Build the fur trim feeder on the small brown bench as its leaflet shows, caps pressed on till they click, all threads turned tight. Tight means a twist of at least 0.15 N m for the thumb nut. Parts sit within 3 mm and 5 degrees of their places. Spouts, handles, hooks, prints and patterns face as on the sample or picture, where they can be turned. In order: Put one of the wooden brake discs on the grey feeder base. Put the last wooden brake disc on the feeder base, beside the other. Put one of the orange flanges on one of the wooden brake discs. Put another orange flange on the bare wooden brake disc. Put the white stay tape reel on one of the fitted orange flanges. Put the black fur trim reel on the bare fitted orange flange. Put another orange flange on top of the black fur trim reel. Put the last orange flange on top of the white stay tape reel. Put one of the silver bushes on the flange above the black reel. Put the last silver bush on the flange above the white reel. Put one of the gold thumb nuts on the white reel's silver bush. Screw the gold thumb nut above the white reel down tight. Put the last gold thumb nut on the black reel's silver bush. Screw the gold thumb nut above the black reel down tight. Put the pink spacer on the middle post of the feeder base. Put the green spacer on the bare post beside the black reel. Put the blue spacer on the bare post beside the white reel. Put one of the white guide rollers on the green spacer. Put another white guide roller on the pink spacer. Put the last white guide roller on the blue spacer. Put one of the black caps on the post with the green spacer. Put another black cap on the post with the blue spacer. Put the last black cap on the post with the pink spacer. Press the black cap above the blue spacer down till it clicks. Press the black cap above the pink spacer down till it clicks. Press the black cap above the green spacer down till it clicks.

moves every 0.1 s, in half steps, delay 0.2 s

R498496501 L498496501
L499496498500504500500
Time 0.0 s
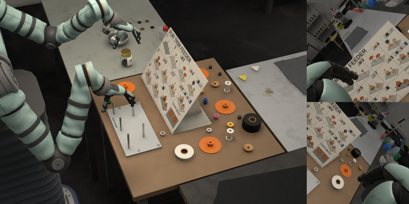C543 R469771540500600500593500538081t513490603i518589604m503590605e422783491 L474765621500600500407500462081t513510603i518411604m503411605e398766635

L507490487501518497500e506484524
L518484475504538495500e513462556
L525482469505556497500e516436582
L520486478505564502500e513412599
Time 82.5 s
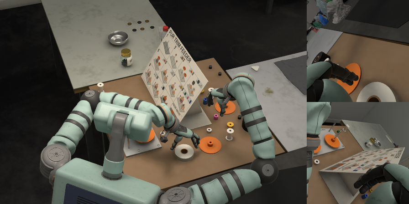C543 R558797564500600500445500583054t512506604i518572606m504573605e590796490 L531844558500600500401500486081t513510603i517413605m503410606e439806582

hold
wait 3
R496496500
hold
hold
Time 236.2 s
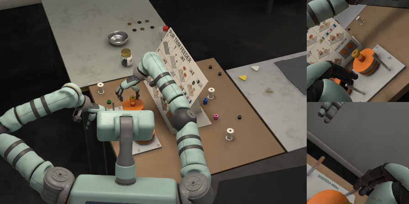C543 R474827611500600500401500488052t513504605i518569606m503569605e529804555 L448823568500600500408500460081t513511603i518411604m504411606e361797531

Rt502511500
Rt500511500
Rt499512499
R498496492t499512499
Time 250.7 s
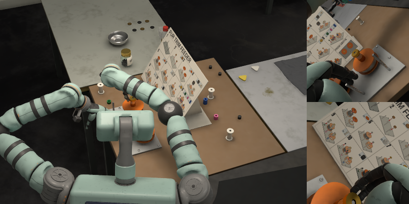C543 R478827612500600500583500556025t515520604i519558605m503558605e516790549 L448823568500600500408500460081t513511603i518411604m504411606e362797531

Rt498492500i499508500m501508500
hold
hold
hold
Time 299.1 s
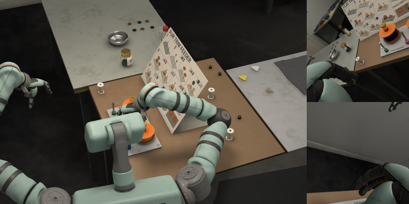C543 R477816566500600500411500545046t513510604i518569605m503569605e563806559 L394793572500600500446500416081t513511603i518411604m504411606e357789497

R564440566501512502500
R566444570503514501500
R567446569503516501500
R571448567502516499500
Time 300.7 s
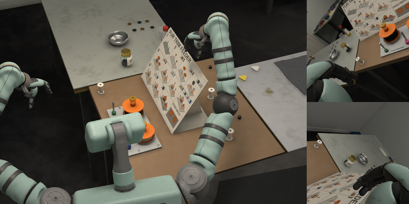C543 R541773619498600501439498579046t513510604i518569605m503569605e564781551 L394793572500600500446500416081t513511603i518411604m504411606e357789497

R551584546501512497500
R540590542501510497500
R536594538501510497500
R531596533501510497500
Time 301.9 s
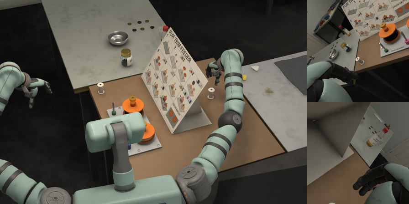C543 R566830643500600500455500589046t513510604i518569605m503569605e573809554 L394793572500600499446500416081t513511603i518411604m504411606e357789497

hold
R500500496
hold
hold
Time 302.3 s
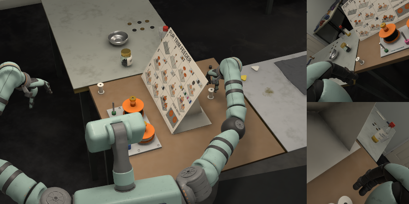C543 R566839643500600500455500589046t513510604i518569605m503569605e575814553 L394793572500600500446500416081t513511603i518411604m504411606e357789497

hold
hold
R497496495
R495496496
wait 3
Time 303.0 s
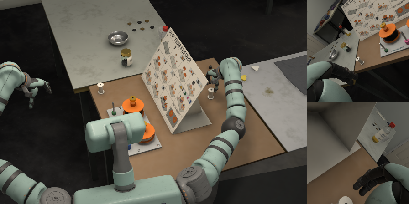C543 R565839643500600500455500589046t513510604i518569605m503569605e576814553 L394793572500600499446500416081t513511603i518411604m504411606e357789497

R500510496
R501524497
R502532499
R499530498
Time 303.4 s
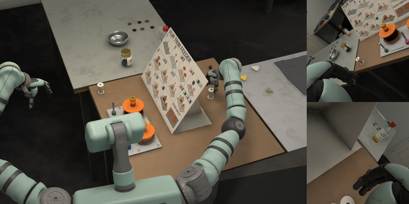C543 R565841643500600500455500589046t513510604i518569605m503569605e576815553 L394793572500600500446500416081t513511603i518411604m504411606e357789497

R498522496
R498512496
hold
hold
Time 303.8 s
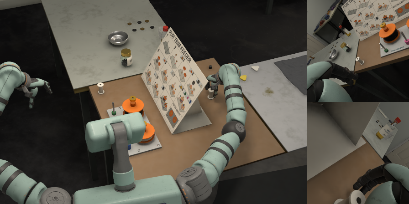C543 R565847643500600500455500589046t513510604i518569605m503569605e576818552 L394793572500600499446500416081t513511603i518411604m504411606e357789497

hold
Rt499507500i500494500m500494500
Rt499512500i500489500m500489500
Rt500512500i500488500m500488500
Rt500511500i500487500m500488500
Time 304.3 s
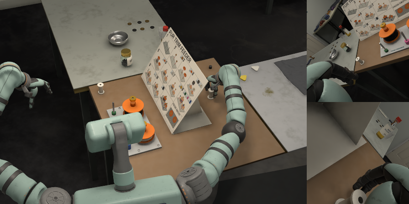C543 R565847643500600500455500589040t513513604i518566606m503566605e576819552 L394793572500600499446500416081t513511603i518411604m504411606e357789497

Rt500509500i500488500m500488500
Rt500509500i500493500m500495500
Rt500497500i500498499m500495500
Rt501502499i499496498m501499499
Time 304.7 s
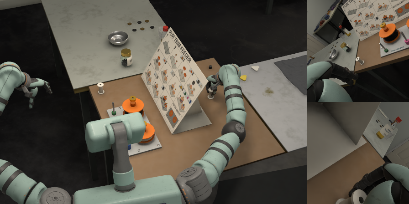C543 R565847643500600500455500589014t513525605i518551606m503552606e576819552 L394793572500600499446500416081t513511603i518411604m504411606e357789497

Rt501507497i499493497m501498498
Rt501513496i499492497m500498498
R500486496m500498499
R500466496i500492498m500497499
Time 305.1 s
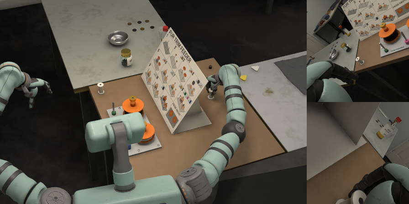C543 R565847643500600500455500589013t513525604i518550605m504551605e576819552 L394793572500600499446499416081t513511603i518411604m504411606e357789497

R500440496
R498412496
R497396495
R497390495
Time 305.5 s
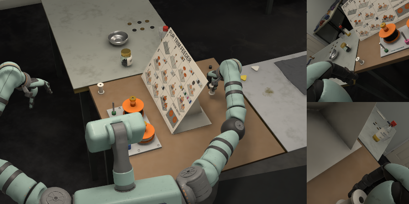C543 R566836644500600500455500589012t513526604i518550606m503551605e574812554 L394793572500600499446499416081t513511603i518411604m504411606e357789497

R496390488
R491390478502498499500
R486394464
R480398454500496500500
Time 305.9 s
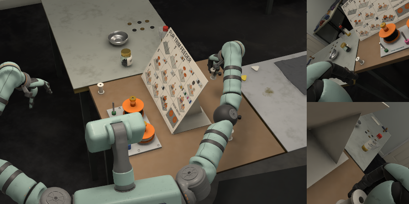C543 R565815643500600500455500589012t513526604i518550606m503551605e567801556 L394793572500600499446499416081t513511603i518411604m504411606e357789497

R478404446500494500500e506460486
R475406443500494500500
R470410439501494502500
R459416438501492502500
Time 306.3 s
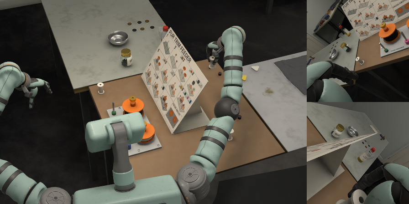C543 R561793633500600501452499588012t513526604i518550606m503551605e567790553 L394793572500600499446499416081t513511603i518411604m504411606e357789497

R443432442501492502500
R421454449501492502500
R406482459501492502500
R399506471499494503500
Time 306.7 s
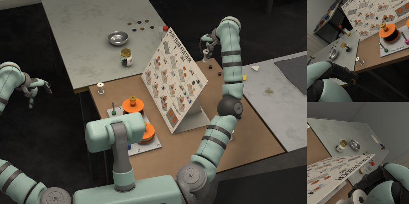C543 R550777621499600502447498585012t513526604i518550606m503551605e569785550 L394793572500600499446500416081t513511603i518411604m504411606e357789497

R396526482499494503500
R396540491498496501500
R399548496
R402550499498500501500
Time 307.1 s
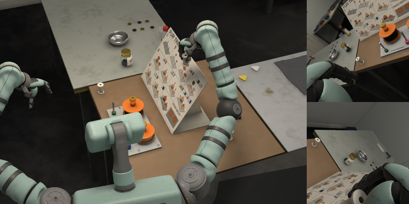C543 R529780616499600503444497583012t513526604i518550606m503551605e569788552 L394793572500600499446499416081t513511603i518411604m504411606e357789497

R404552498498502501500
R403550496498502501500
R403548496498502501500
R403546496498504501500
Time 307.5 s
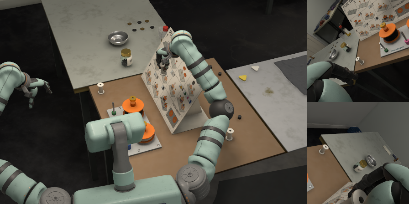C543 R507791616500600502445498583012t513526604i518550606m503551605e563793556 L394793572500600499446500416081t513511603i518411604m504411606e357789497

R404546494
R403546492500502500500
R403544492
R403542492
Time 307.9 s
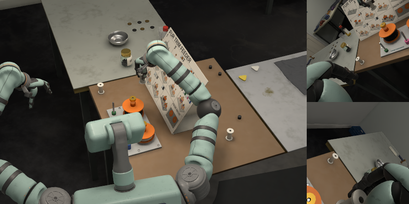C543 R485802615500600500446500584012t513526604i518550606m503551605e552797561 L394793572500600499446500416081t513511603i518411604m504411606e357789497

R409542489500500500500
R418542489
R435542491
R463544494
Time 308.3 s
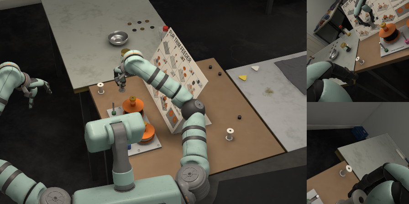C543 R464812614501600500447500585012t513526604i518550606m503551605e538800564 L394793572500600499446500416081t513511603i518411604m504411606e357789497

R485540497
R496532497
R503520496
hold
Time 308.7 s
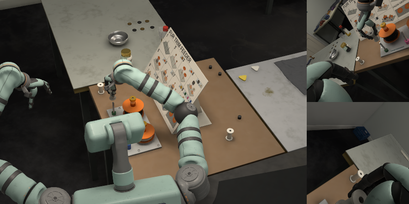C543 R456822613500600500447500585012t513526604i518550606m503551605e532805565 L394793572500600500446500416081t513511603i518411604m504411606e357789497

R504498498
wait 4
R504496500
hold
hold
